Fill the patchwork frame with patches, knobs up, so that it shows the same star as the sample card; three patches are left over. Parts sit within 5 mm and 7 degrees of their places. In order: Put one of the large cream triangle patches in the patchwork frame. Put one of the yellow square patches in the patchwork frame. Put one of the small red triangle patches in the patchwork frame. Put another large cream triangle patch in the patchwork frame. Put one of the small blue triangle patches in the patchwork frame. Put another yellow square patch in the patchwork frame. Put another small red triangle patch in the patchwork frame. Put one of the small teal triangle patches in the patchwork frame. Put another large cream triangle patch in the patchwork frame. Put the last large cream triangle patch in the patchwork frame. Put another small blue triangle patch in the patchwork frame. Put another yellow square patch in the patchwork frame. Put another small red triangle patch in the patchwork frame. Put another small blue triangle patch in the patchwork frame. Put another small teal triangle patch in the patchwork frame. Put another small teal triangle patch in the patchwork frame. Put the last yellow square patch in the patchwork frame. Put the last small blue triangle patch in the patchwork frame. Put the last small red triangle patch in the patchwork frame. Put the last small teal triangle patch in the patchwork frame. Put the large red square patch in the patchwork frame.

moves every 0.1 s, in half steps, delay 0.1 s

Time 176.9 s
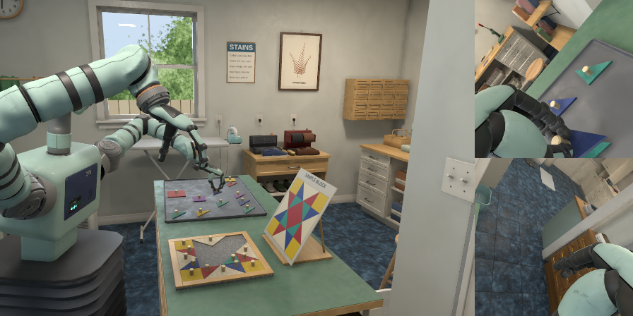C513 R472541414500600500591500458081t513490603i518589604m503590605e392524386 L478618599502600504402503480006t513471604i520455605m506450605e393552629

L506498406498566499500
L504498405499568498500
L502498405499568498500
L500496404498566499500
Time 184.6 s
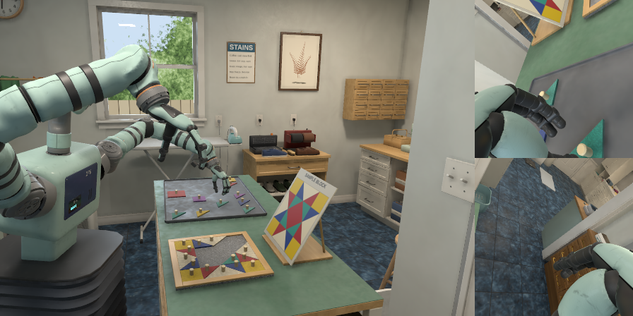C513 R472541414500600500591500459081t513490603i518589604m503590605e392524386 L482625607500600500418500557027t513481604i520442606m506441605e395556629

L499530498t500496500i500506500m500505500
L499522498i500506500m500505500
L498512499t499496500i500507500m500506500
Lt499496500m500505500
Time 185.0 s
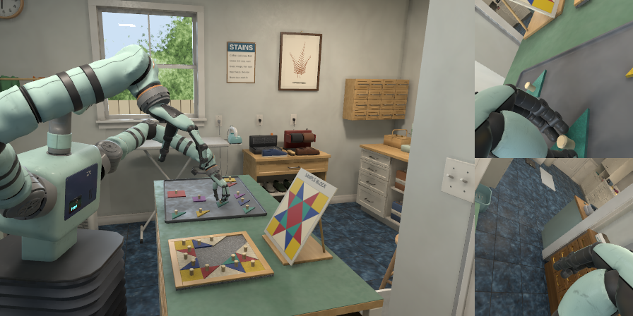C513 R473541414500600500591500459081t513490603i518589604m503590605e392524386 L482633607500600500418500557017t513477604i520448606m506447605e398558629

Lt500496500m500505500
Lt500495500
Lt500495500
Lt500499499i500503499m500501499
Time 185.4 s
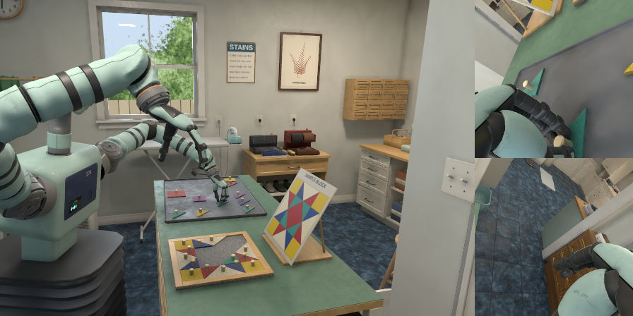C513 R472541414500600500591500459081t513490603i518589604m503590605e392524386 L482633607500600500418500557008t513473604i520453606m506452606e398558629

L496486499t500500499
L496470499
L498454499i499501500
L499442498
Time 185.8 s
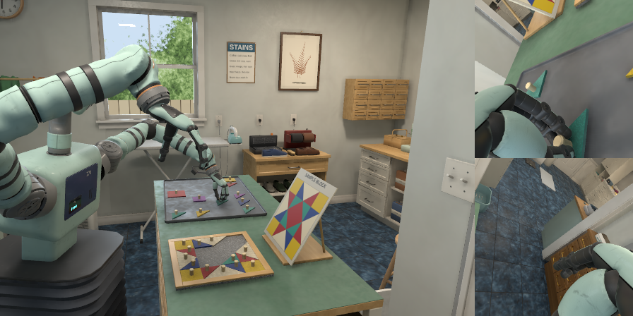C513 R473541414500600500591500459081t513490603i518589604m503590605e392524386 L482631607500600500418500557006t513472604i521455605m506453605e397557629

L499450498
L498474499
hold
hold
